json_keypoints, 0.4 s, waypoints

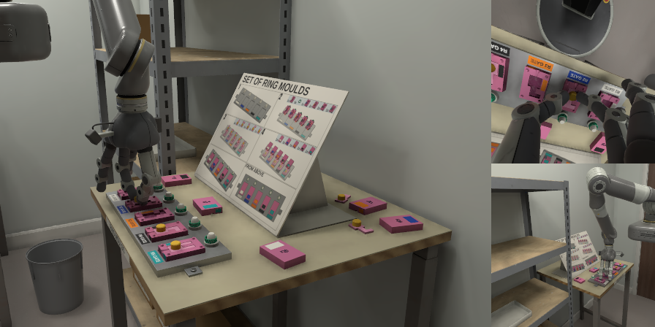R 311 77 47, -1 3 -100, -31 95 4, 11, tips 0 -19 175, 30 95 176, 0 16 178, -30 95 176. Base. Camera 95 -827 376, 45 85 -28, 89 -46 0
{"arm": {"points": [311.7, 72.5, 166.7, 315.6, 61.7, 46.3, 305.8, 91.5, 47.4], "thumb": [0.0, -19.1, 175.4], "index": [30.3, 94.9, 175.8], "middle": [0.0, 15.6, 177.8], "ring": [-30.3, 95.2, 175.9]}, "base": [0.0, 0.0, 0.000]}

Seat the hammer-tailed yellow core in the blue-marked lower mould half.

{"arm": {"points": [313.6, 74.9, 166.5, 315.7, 69.5, 46.2, 309.5, 88.5, 47.0], "thumb": [0.0, -11.8, 172.8], "middle": [0.0, 3.9, 173.9], "ring": [-30.3, 94.9, 176.0]}, "base": [-0.2, 0.0, 0.000]}
